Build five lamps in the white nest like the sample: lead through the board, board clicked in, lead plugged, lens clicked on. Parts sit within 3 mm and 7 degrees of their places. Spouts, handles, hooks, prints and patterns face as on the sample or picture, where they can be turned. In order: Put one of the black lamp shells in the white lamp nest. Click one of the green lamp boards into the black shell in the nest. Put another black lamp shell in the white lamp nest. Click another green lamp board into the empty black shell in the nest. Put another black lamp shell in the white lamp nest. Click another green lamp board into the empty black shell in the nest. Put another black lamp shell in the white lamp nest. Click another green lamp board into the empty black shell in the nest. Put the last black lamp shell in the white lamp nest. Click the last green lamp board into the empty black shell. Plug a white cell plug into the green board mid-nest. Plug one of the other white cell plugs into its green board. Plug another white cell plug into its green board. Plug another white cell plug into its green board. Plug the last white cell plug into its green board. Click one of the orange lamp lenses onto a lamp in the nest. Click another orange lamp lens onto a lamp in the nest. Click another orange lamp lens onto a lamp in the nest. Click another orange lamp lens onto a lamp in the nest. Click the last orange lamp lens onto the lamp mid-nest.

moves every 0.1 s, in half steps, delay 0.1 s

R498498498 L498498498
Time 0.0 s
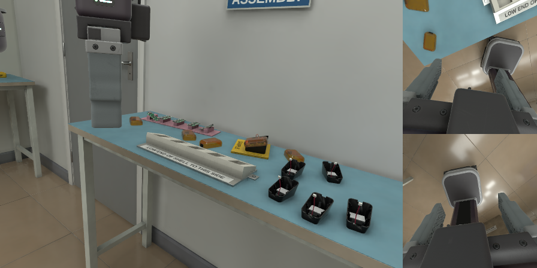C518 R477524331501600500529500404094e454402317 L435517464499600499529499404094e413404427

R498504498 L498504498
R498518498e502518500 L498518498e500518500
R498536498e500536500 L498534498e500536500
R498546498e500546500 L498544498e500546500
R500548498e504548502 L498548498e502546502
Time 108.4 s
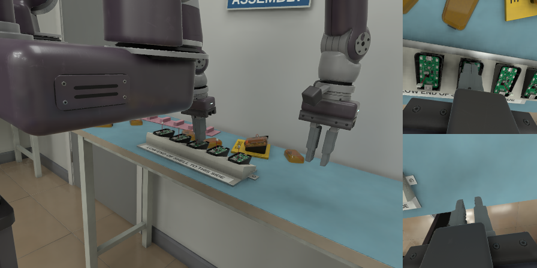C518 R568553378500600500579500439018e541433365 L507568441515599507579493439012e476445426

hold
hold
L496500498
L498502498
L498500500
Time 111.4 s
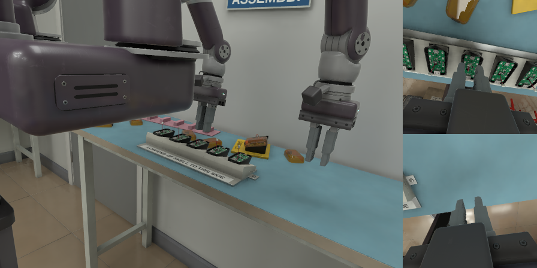C518 R568553378500600500579500439018e541433365 L508561442489599487579500439018e477447431

L496496500522500484500
L496492498527500473500
Re498502500 L494490495526500463500e482458480
L494490495523500454500
L496492496521500452500
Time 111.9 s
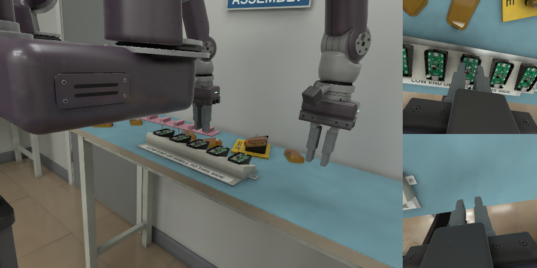C518 R568553378500600500579500439018e540433365 L507559442512599506578494438018e475440426

L496492498521500454500
L496492496523500454500
L496492496526498459500
L494492497532496465500
L494492497529496477500
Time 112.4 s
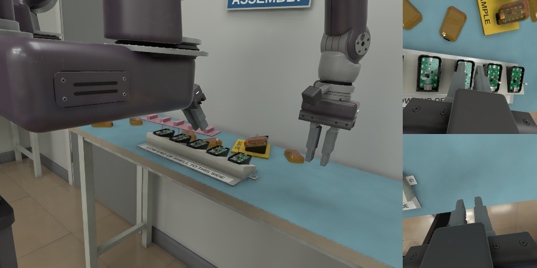C518 R568553379500600500579500439018e540433365 L506558440548583526573478436018e472440423

L496494500524496486500
L498496500
L498498500504498496500
hold
hold
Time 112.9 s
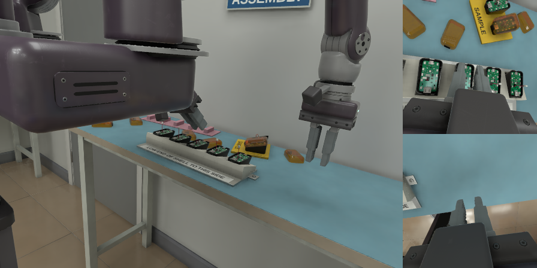C518 R568553378500600500579500439018e540433365 L506557440555574538573480434018e475445418

L498500498512498497500
L498502496525494495500
L496504496535490494500
L496506496541488494500
L494512495543488490500
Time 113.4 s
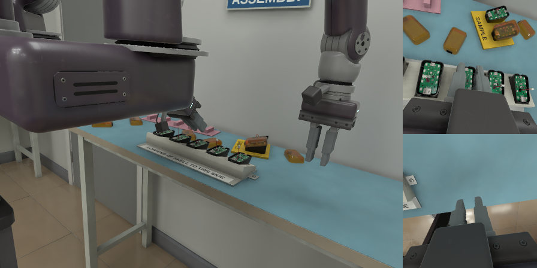C518 R568553378500600500579500439018e540433365 L506558440555561557576492436018e480454407

L494516495544488484500
L492516495542492478500
L493512493537498474500
L494508495529500477500
L494504497520500484500
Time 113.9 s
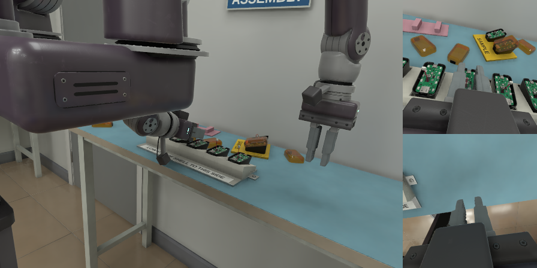C518 R568553378500600500579500439018e540433365 L505562439558530575579500439018e484474395

hold
hold
hold
L498506502
L500512504
hold
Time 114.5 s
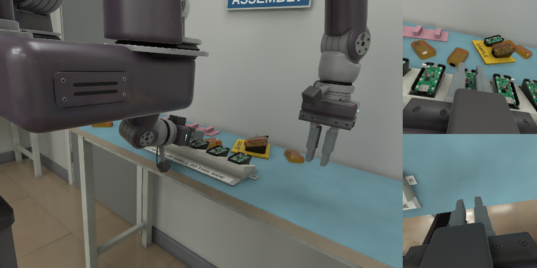C518 R568553378500600500579500439018e540433365 L505563439560523577579500439018e483483393

L498502500
hold
L496498500502500500482
L498498500
hold
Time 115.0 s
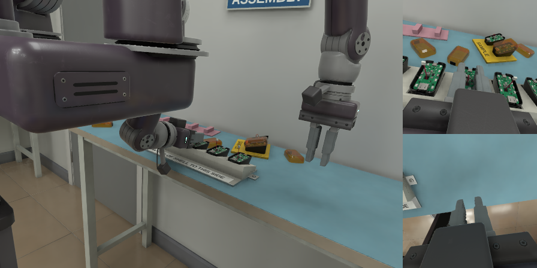C518 R568553378500600500579500439018e540433365 L505564439560523577579501439016e483483393

hold
hold
hold
L496498500500500498516
hold
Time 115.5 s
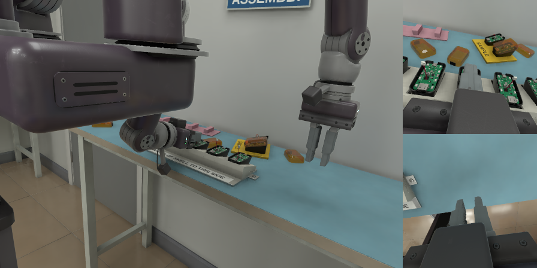C518 R568553378500600500579500439018e540433365 L505564439560522577579501439000e483484393

hold
hold
hold
L500498502
hold
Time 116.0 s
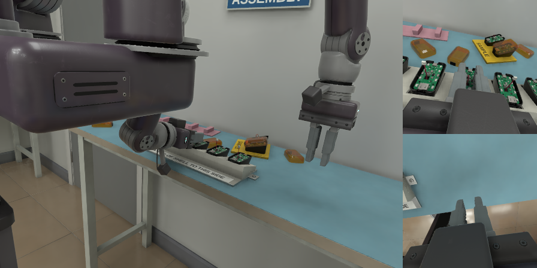C518 R568553378500600500579500439018e540433365 L505564439560522577579500439016e483484393

hold
L498500500500500500484
hold
L498498500
hold
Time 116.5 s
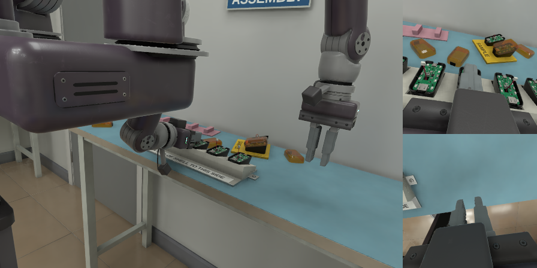C518 R568553378500600500579500439018e540433365 L505564439560522577579500439000e483484393

hold
hold
L498498500500500500516
hold
hold
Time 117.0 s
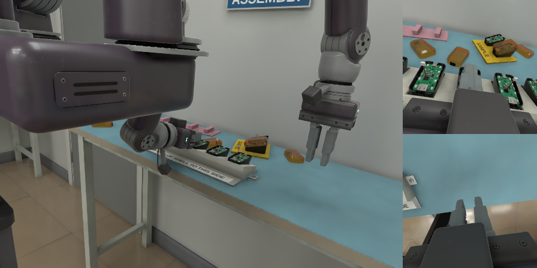C518 R568553378500600500579500439018e540433365 L506564439560522577579500439015e483484393

hold
hold
hold
L498500502
hold
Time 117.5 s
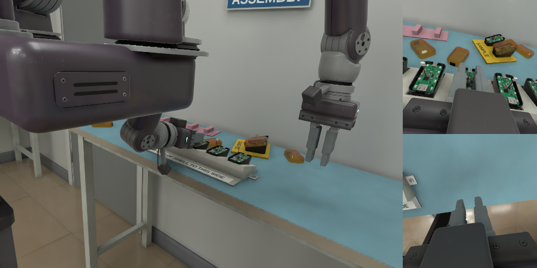C518 R568553378500600500579500439018e540433365 L506564439560522577579500439016e483484393

hold
L498498500500500500484
hold
hold
hold
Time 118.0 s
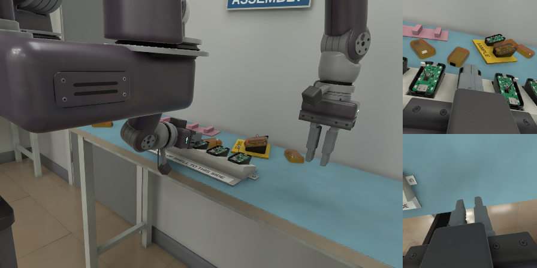C518 R568553378500600500579500439018e540433365 L506564440560522577579501439000e483484394

hold
hold
L498498500500500500518
hold
hold
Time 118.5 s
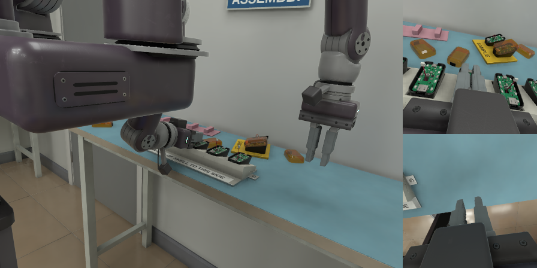C518 R568553378500600500579500439018e540433365 L506564440560522577579501439018e483484394

hold
L498498500498500502500
L500498500489500507500
L500496502478500516500
L502494504467502523500
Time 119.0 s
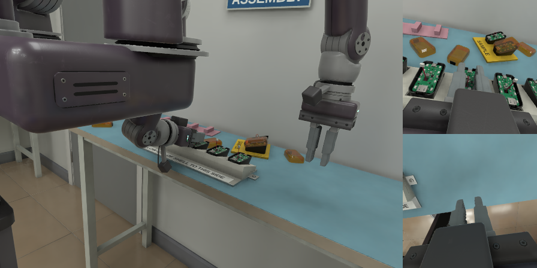C518 R568553378500600500579500439018e540433365 L506564440559528576579500439018e483481394

L501492506461504524500
L501494506458506520500
L500494504456510514500
L500494504455512509500
L500496504455512509500
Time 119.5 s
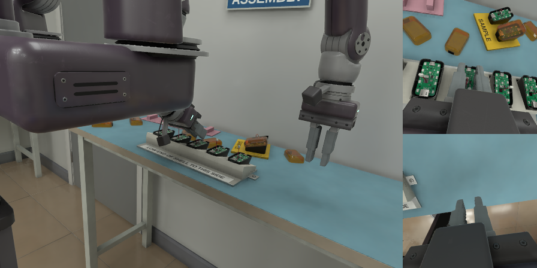C518 R568553379500600500579500439018e540433365 L507563441555563555576491435018e481459407

L502496504454512513500
L502496504456510518500
L500494504461506528500
L500494504468504537500
L502494502474502541500
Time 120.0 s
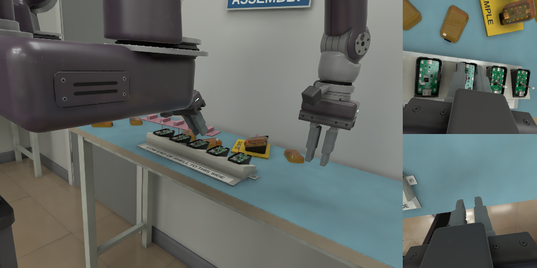C518 R568553379500600500579500439018e540433365 L507562442544587523574479436018e473444424

L502496502477500544500
L502494502479500544500
L500494502479500544500
L498496500476500542500
L498496498472500537500
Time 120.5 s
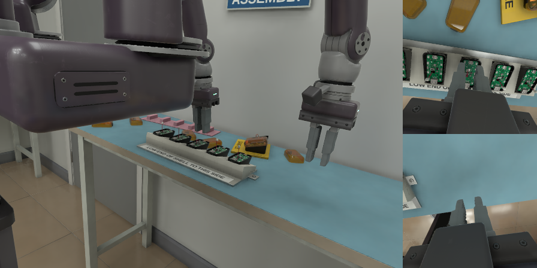C518 R568553378500600500579500439018e540433365 L508561442507600503579497438018e475441426

L498496498475500528500
L496496500480500516500
hold
hold
hold
